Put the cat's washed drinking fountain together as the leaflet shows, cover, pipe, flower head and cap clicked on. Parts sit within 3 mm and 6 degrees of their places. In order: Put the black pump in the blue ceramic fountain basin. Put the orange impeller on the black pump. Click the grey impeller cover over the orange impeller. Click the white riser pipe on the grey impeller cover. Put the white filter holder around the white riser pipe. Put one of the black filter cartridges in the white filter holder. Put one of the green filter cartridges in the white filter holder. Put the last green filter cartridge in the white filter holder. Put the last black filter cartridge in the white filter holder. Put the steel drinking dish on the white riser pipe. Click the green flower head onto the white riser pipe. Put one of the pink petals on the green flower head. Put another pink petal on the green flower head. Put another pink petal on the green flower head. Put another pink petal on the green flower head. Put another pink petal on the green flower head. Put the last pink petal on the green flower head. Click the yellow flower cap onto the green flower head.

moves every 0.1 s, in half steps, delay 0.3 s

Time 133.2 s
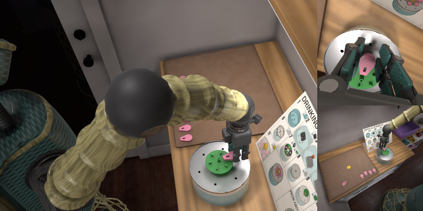C547 R525743412500600500523500403030e474598345

R498512501500500500510
R500510500500500500507
R500502500
hold
hold
hold
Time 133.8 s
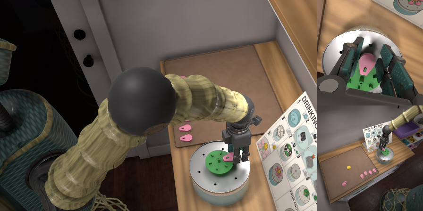C547 R525745412500600500523500403041e475598347

R498484504
R494468509
R482458534
R466458561499502498500
R455472585499504498500e478480558
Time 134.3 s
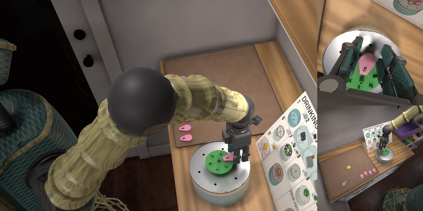C547 R525743412500600500523500403038e475598346

R450488595500504500500
R450498598501506502500
R448502599501506502500
R447500602501506502500e489496581
R446500600503506501500e489498577
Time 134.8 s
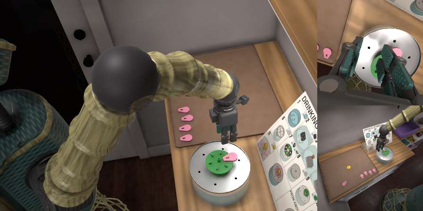C547 R516735429501600499521499402038e468593357

R447500597503508501500e484500578
R450502598e482502579
R449502601500506500500e482506579
R450508598500506500500
R457526584503504501500
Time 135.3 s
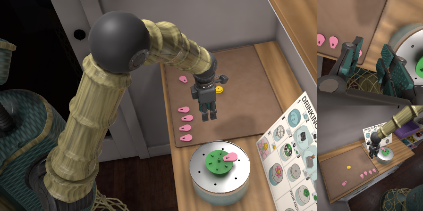C547 R502735455500600500515500401038e464591381

R465548566503502501500
R478570543
R490584521
R497590507e529542555
R500586500e527544549
